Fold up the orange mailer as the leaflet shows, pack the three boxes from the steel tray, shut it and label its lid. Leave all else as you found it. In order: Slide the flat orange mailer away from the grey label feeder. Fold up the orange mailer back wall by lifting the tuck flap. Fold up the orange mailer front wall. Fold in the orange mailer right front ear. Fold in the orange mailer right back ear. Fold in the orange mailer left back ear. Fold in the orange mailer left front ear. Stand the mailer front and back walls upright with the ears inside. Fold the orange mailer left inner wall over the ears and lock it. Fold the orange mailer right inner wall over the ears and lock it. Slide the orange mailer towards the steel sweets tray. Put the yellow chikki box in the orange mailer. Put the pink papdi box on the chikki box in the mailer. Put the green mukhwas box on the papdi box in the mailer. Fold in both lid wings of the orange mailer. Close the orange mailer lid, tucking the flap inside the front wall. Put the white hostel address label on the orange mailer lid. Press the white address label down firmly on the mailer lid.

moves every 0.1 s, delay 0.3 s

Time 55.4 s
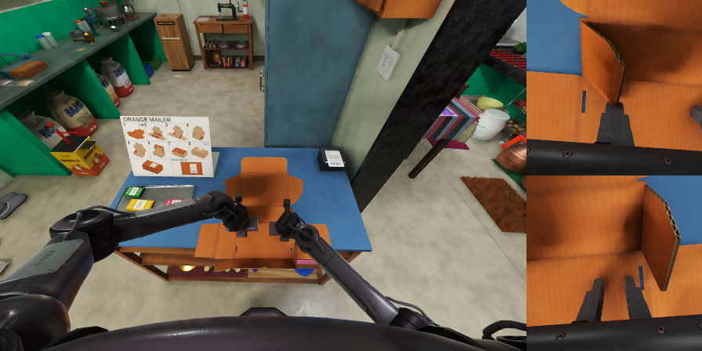C550 R516692339500595532600500500025e570623251 L479685338509595529600491498000e406592291 E500550

L495481499495518505500
L494486500496518504500
L495489500497518504500
L495489501497518504500
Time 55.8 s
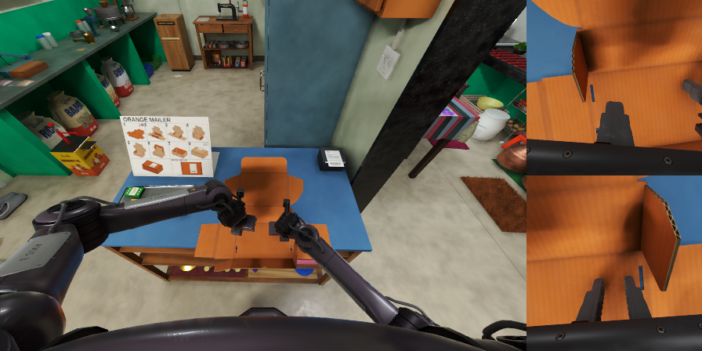C550 R515691338500595532600500500025e570623251 L477674335508597524597498476000e404586294 E500550

L495490501496518504500
L495492501496518503500
L495493501497519502540
L494495501497519502540e500489505
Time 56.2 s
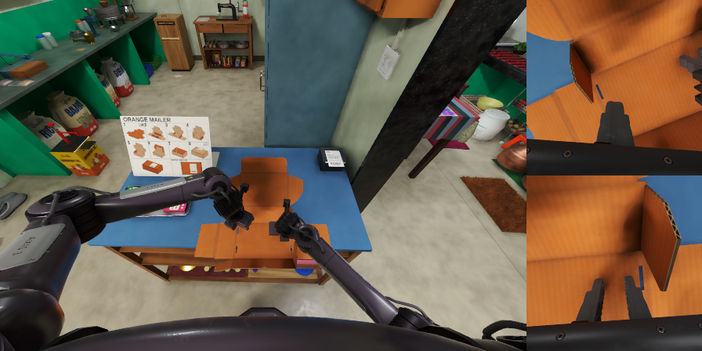C550 R516691338500595532600500500025e570623251 L475669336507598517587502451000e404581296 E500550

L495496501497518501540
L496497501496518500540
L496499502496518500540
L496501502497518500540
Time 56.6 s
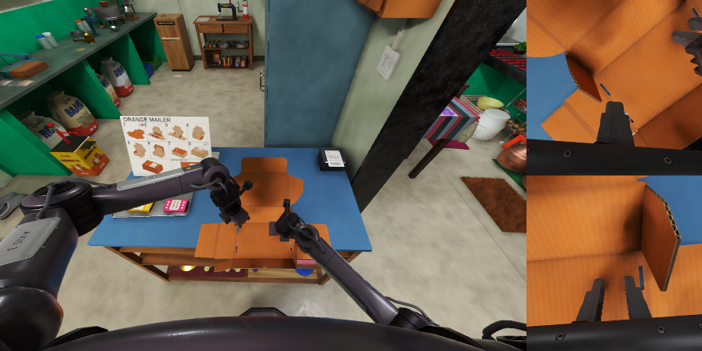C550 R516692338500595532600500500025e570623251 L473666336507599509569502428003e404577298 E500550

L496502502497519500540
L495502502496519499540
L495502502496518499535
L496502502497518499500
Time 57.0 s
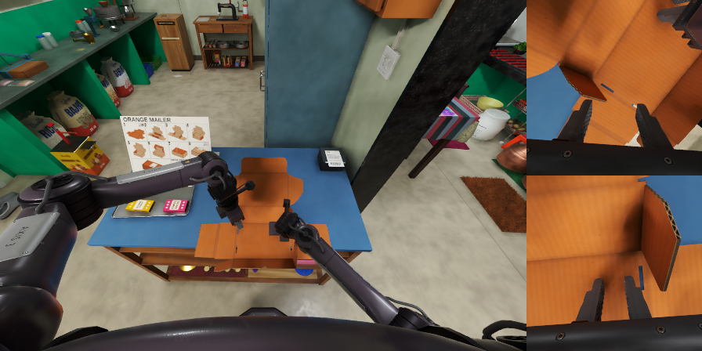C550 R516692338500595532600500500025e570623251 L471665337509600502547497412061e405575300 E500550

L497501502497518499500
L496502502496518499500
L496502501497514500500
L498500501499507500500
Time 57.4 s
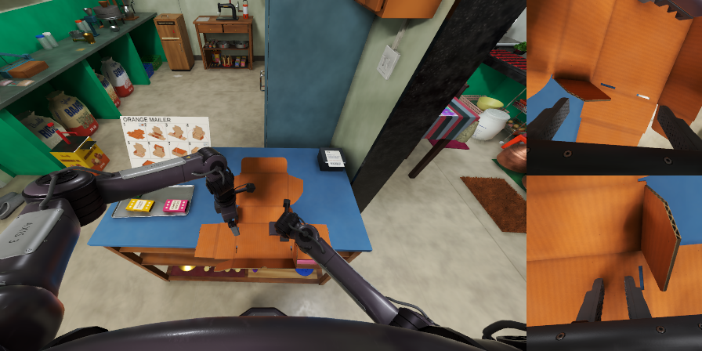C550 R516692338500595532600500500025e570623251 L469666338510599494520492402110e407573301 E500550

L499499500
hold
hold
L497497494503493500460
